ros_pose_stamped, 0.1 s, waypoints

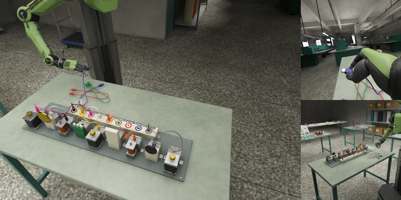R 213 -276 165, 28 76 -59, 90 0 43, 4, tips 16 34 123, 16 60 124, 7 45 63, -10 43 56. Base. Camera 1269 -646 796, -57 49 -66, 66 75 -1
pose: {position: {x: 0.2126, y: -0.2757, z: 0.1650}, orientation: {x: -0.561, y: -0.692, z: -0.430, w: 0.149}}
gripper: {position: 0.0040}
thumb: {thumb_x: 0.0160, thumb_y: 0.0335, thumb_z: 0.1234}
index: {index_x: 0.0157, index_y: 0.0604, index_z: 0.1244}
middle: {middle_x: 0.0066, middle_y: 0.0447, middle_z: 0.0628}
ring: {ring_x: -0.0100, ring_y: 0.0431, ring_z: 0.0557}
base: {forward: 0.0000, left: 0.0000, turn_left: 0.000}

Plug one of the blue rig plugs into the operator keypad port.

pose: {position: {x: 0.2267, y: -0.2748, z: 0.3050}, orientation: {x: -0.266, y: -0.759, z: -0.561, w: 0.195}}
gripper: {position: 0.0000}
thumb: {thumb_x: 0.0175, thumb_y: 0.0464, thumb_z: 0.1196}
index: {index_x: 0.0177, index_y: 0.0481, index_z: 0.1201}
middle: {middle_x: 0.0065, middle_y: 0.0448, middle_z: 0.0628}
ring: {ring_x: -0.0100, ring_y: 0.0432, ring_z: 0.0557}
base: {forward: 0.0011, left: 0.0000, turn_left: -0.001}
